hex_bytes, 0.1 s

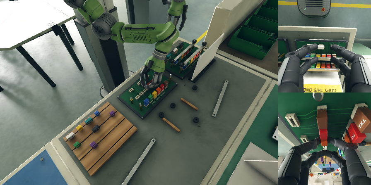R -1 583 446, -37 85 -39, 71 -2 -71, 7, tips 18 -12 145, 18 11 145, -18 5 143, -18 -5 143. L 161 478 741, 0 100 0, 69 0 72, 32, tips 18 24 147, 18 -24 147, -18 -24 147, -18 24 147. Base. Camera 1492, -6 82 57, 100 7 0

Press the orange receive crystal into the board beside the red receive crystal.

800800800800800800FFF7FF81A7E58007D97E48007E67DA80081A7D9800800800800800800C13800800800800800800800800800800800800800800800
